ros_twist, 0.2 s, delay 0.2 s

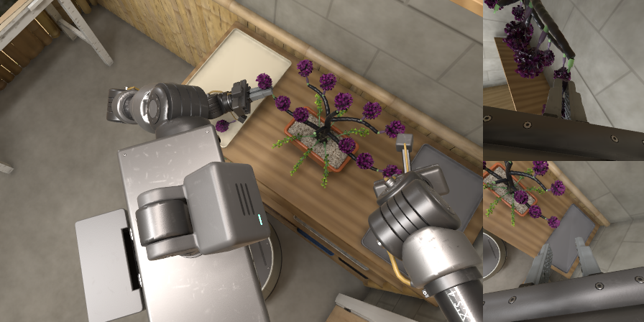R 479 7 1293, 47 28 -84, 88 -6 48, 36. L 329 431 976, 90 -18 39, 29 93 -23, 7. Base. Camera 136 -67 1983, 4 28 -96, 96 -27 -4

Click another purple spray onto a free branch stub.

right_twist: {linear: {x: 0.000, y: 0.000, z: 0.000}, angular: {x: 0.00, y: 0.00, z: 0.00}}
right_gripper: {position: 0.036}
left_twist: {linear: {x: 0.006, y: -0.004, z: -0.011}, angular: {x: 0.00, y: 0.00, z: 0.00}}
left_gripper: {position: 0.000}
cmd_vel: {linear: {x: 0.000, y: 0.000}, angular: {z: 0.00}}
